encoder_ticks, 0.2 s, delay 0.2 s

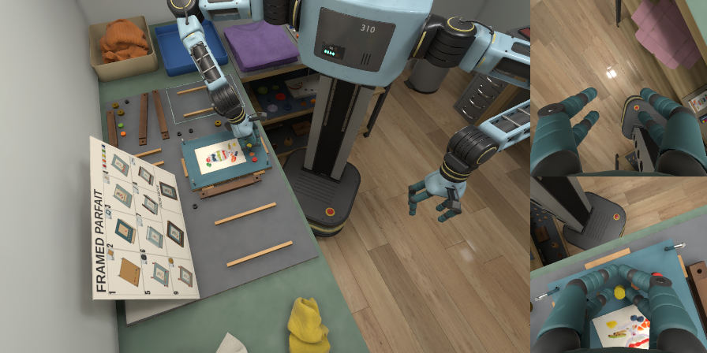R joints 85 75 -117 126 89 -57 21, 309 -213 827, -14 31 -94, 91 42 0, 0, tips 19 -7 130, 19 6 130, -19 17 131, -19 -14 131. L joints 90 90 -100 130 -105 75 -38, 390 344 929, 20 3 -98, 17 -98 0, 56, tips 19 36 131, 19 -36 131, -19 -36 131, -19 36 131. Torso joints 704. Base. Camera 888 107 1636, -49 -23 -84, -42 91 -1
3011,2897,719,3480,3062,1405,2292,0,19,-7,130,19,6,130,-19,17,131,-19,-14,131,3077,3074,910,3528,850,2905,1616,56,19,36,131,19,-36,131,-19,-36,131,-19,36,131,704,0,0,2048

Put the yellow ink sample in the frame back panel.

3012,2897,719,3480,3063,1405,2292,26,19,-21,131,19,21,131,-19,21,131,-19,-22,131,3077,3074,910,3528,850,2905,1615,56,19,37,131,19,-36,130,-19,-36,130,-19,36,130,704,0,0,2048
